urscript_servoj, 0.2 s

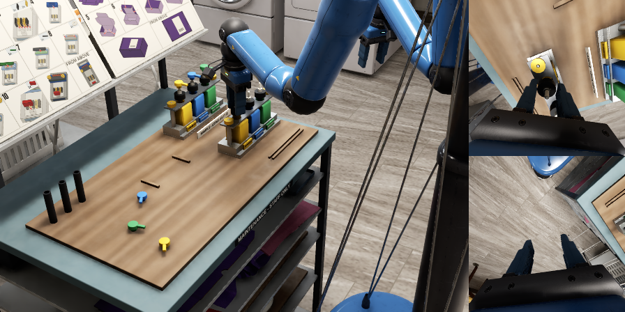R joints 28 -18 139 0 -112 0, 300 -336 205, 14 -8 -99, 48 88 -1, 53. L joints -22 20 86 0 -105 -95, 520 40 145, 0 0 -100, 90 -44 0, 38. Torso joints 844. Base. Camera -419 1220 941, 53 -66 -54, -79 -61 -3
servoj([0.4959, -0.3080, 2.4281, -0.0066, -1.9607, 0.0032]) # right
rq_move(111) # right
servoj([-0.3782, 0.3459, 1.4952, 0.0031, -1.8392, -1.6520]) # left
rq_move(152) # left
set_torso([0.844])
set_base([0.000, 0.000, 0.0000])

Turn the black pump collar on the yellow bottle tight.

servoj([-0.3784, 0.3512, 1.4862, 0.0024, -1.8431, -1.1460]) # left
set_base([0.000, 0.000, -0.0001])
